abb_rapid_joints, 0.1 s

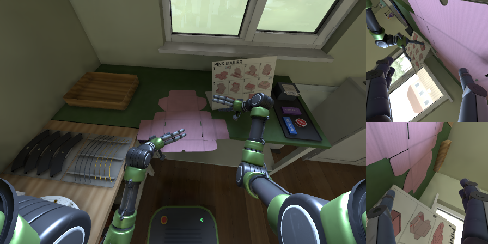R joints 17 26 92 30 -94 -85, 688 -210 107, 43 85 -30, -23 42 88, 126, tips 0 -75 145, 12 74 147, -12 74 147. L joints -12 -17 135 3 -65 -62, 494 43 91, 64 -75 -20, 43 56 -71, 126, tips 0 75 145, 12 -74 147, -12 -74 147. Torso joints 448. Base. Head 0 52. Camera 108 -1 687, 61 0 -79, 0 -100 0
T_ROB_R: MoveAbsJ [16.9,25.8,92.2,30.4,-93.7,-85.4], vmax, fine, tool0;
T_ROB_R: g_MoveTo 126.1;
T_ROB_R: Set_thumb [0.0,-75.2,145.3];
T_ROB_R: Set_index [11.5,73.7,146.7];
T_ROB_R: Set_middle [-11.5,73.7,146.7];
T_ROB_L: MoveAbsJ [-11.8,-17.4,135.0,3.4,-65.4,-61.8], vmax, fine, tool0;
T_ROB_L: g_MoveTo 126.1;
T_ROB_L: Set_thumb [0.0,74.9,145.4];
T_ROB_L: Set_index [11.5,-74.1,146.5];
T_ROB_L: Set_middle [-11.5,-74.1,146.5];
Set_torso [448.1];
Set_base [0.0,0.0,0.0];
Set_head [0.1,52.1];

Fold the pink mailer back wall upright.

T_ROB_R: MoveAbsJ [19.5,31.4,81.3,39.0,-95.5,-98.9], vmax, fine, tool0;
T_ROB_R: Set_thumb [0.0,-75.9,145.1];
T_ROB_R: Set_index [11.5,73.6,146.8];
T_ROB_R: Set_middle [-11.5,73.6,146.8];
T_ROB_L: MoveAbsJ [-13.2,-21.9,137.2,10.5,-61.6,-74.2], vmax, fine, tool0;
T_ROB_L: Set_thumb [0.0,75.7,145.2];
